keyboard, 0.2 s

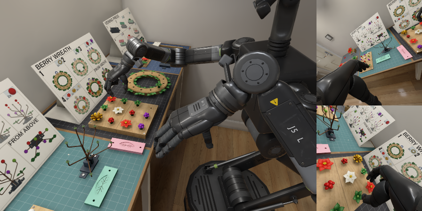R -177 539 806, 1 100 0, -94 1 -35, 42, tips 15 18 125, 23 75 125, 6 75 125, -10 40 66, -22 40 59. L 67 362 328, 0 100 0, 100 0 4, 96, tips 15 12 123, 21 -106 124, 4 -106 125, -13 -107 122, -28 -104 102. Base. Camera 633, 1 61 80, 100 -2 0

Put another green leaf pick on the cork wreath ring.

R> a32 f4 s26 e3
